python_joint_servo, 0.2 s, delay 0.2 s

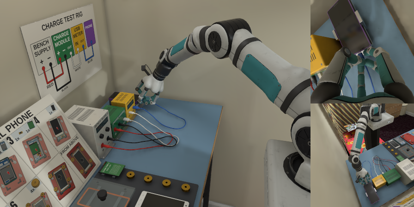R joints 45 64 56 37 44 106, 709 -490 41, 52 5 -85, -85 -7 -53, 1, tips 0 0 127, 17 -6 147, 8 10 132, -10 8 132, -17 -6 147. Torso joints 647. Base. Camera 272 520 647, 30 -81 -50, -94 -33 -4
arm.servo_j([0.794, 1.111, 0.986, 0.653, 0.766, 1.846])
arm.gripper.move(0.001)
arm.move_thumb(0.000, 0.000, 0.127)
arm.move_index(0.017, -0.006, 0.147)
arm.move_middle(0.008, 0.010, 0.132)
arm.move_ring(-0.010, 0.008, 0.132)
arm.move_little(-0.017, -0.006, 0.147)
torso.move(0.647)
base.move(0.000, 0.000, 0.000)

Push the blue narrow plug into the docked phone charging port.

arm.servo_j([0.783, 1.103, 1.000, 0.651, 0.727, 1.887])
arm.gripper.move(0.000)
arm.move_thumb(0.000, 0.000, 0.125)
arm.move_middle(0.004, 0.006, 0.128)
arm.move_ring(-0.006, 0.005, 0.129)
arm.move_little(-0.018, -0.006, 0.147)
